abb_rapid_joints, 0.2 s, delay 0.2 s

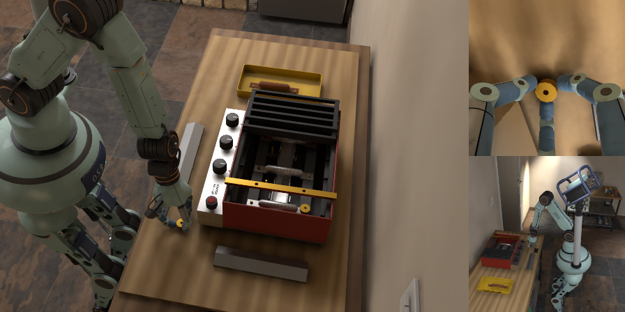R joints 14 29 134 -99 7 -51, 369 -133 870, 18 -19 -97, -68 68 -26, 27, tips 0 -21 147, 18 11 146, -19 11 146. Torso joints 307. Base. Camera 634 -758 1954, -12 62 -77, 98 20 0
MoveAbsJ [14.2,28.8,134.2,-98.9,6.6,-50.6], vmax, fine, tool0;
g_MoveTo 26.9;
Set_thumb [0.0,-21.4,147.0];
Set_index [18.5,10.8,146.4];
Set_middle [-18.7,10.6,146.3];
Set_torso [307.1];
Set_base [0.0,0.0,0.0];

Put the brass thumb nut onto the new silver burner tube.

MoveAbsJ [14.2,28.8,134.3,-100.6,6.7,-48.9], vmax, fine, tool0;
g_MoveTo 20.6;
Set_thumb [0.0,-15.5,146.0];
Set_index [14.5,8.8,146.4];
Set_middle [-14.7,8.6,146.3];
